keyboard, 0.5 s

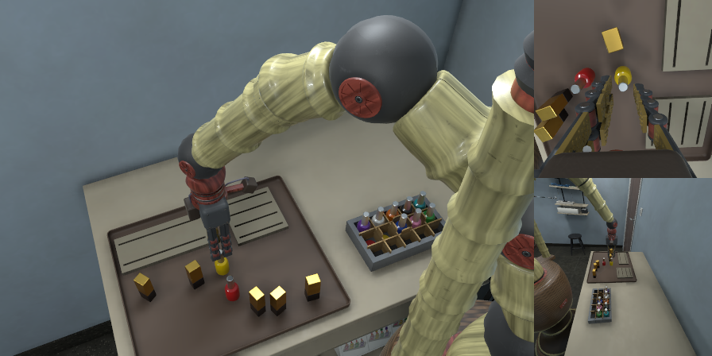R -135 898 585, -1 100 0, -37 0 93, 28. Base. Camera 1011, -3 76 65, 100 3 0

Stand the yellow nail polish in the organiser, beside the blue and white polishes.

> f28 s1
